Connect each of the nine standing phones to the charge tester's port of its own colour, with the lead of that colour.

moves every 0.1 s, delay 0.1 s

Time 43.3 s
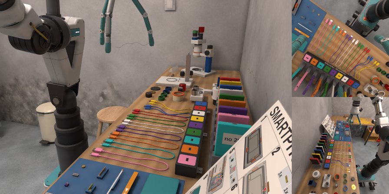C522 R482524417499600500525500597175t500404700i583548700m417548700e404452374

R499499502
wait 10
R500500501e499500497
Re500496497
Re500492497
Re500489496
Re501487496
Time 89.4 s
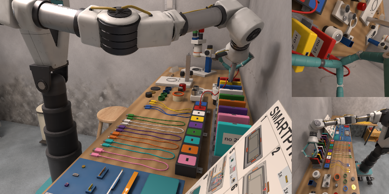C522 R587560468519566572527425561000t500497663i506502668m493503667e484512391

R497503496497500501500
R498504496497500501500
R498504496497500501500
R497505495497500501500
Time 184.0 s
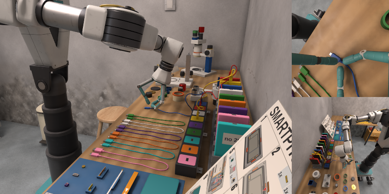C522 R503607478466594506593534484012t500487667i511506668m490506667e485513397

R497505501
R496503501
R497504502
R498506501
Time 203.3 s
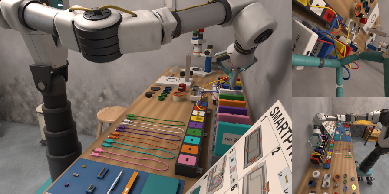C522 R577558442514565575523425562000t500495664i505501668m492502667e476513374

R501501504
R501502504
R501502504
R501502505
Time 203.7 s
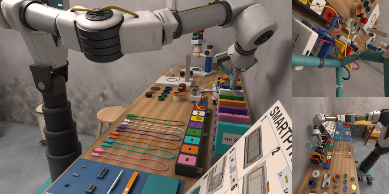C522 R578559443513565575523425562000t500495664i506501668m492502667e476513375

R501501504
hold
hold
hold
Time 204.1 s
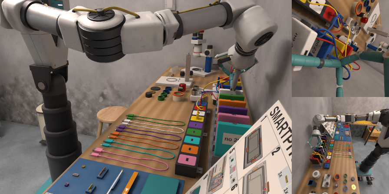C522 R578560444514565575523425562000t500495663i505501668m492502667e477513376

R499501501t500506497i484493490m514494491
R499503500499500500500t500511494i479490485m520491487
R498504499498500501500t500511493i478489484m521490486
R498503497497500501500
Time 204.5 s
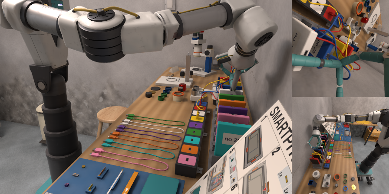C522 R578560444513566574523425562000t500497662i505502668m493503667e477513376

R498503496496500501500t500510494
R497504495496500501500
R497505495496500501500
R497506495496500501500e499496499
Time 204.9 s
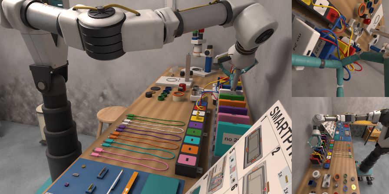C522 R578561442513569571524428565000t500497662i505503667m493503667e477512376

R497508496
R498510497
R498513499
R499514500
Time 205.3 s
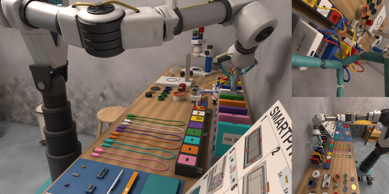C522 R577562441513571570524430567000t500498662i506503667m493504667e477511376

R499514500
Ri477487485
hold
hold
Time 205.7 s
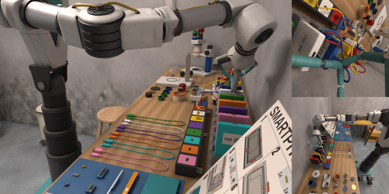C522 R578562441513571570524430567000t500499661i506504667m493505667e477511376

R498504501t500506497i479488487m518489488
R499499502t500499501i489494493m510494494
R499498502t500491505i501501499m499500499
Rt500489505i506504500m495503500
Ri506505501m495504501
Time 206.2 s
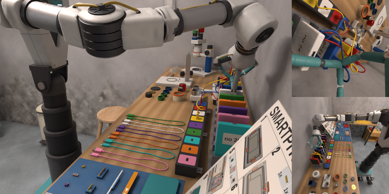C522 R578562441512571569524430567002t500493664i507503667m492504666e477511376

Rt500496502i506504501m495503502
Ri502501501m499501501
hold
Ri499499500
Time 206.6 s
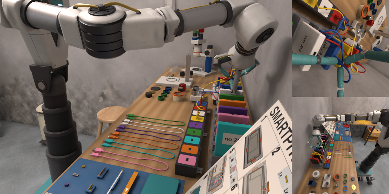C522 R578562441512571570524430567015t500487668i512507668m488507668e477511376

R498497500t500498500i501500500m499500500
R497489493
R495479485500501500500
R488470480498503502500
R480467481497507505500e486483472
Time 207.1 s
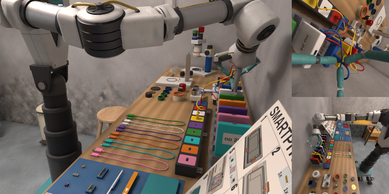C522 R577558438513571570525430567017t500485668i513507668m487507668e475509372

R472474487494511508500
R467483496493514511500t500503500i497499500m502499500
R464492503492516513500t500504498i495497497m505497497
R463495506492517514500t500502500i498499500m502499500
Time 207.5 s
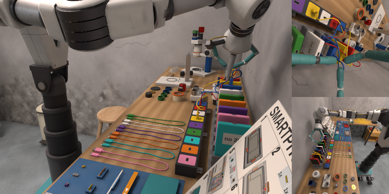C522 R568550433514576563540438567015t500486668i512507668m488507668e468504361

R463498507492517514500
R463498508492517513500i501501501m499501501e488487485
R463499508492517513500e489485487
R463500509491517513500
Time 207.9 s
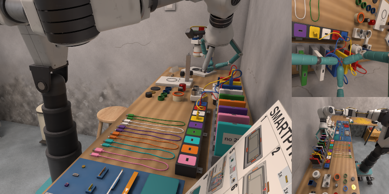C522 R555550434513584552562452562012t500487668i511506668m489506668e464499355

R463502509491517514500
R463504508491517514500
R463506508492518514500
R462508508492518513500
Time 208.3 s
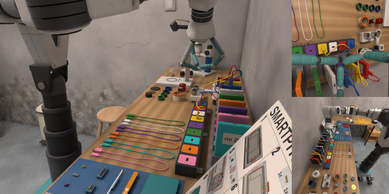C522 R541552436508592539582471549012t500487668i511506668m489506667e462495353

R461511509492517513500
R461513509491517514500e500493500
R461517509491517514500e502494502
R461520509491517514500
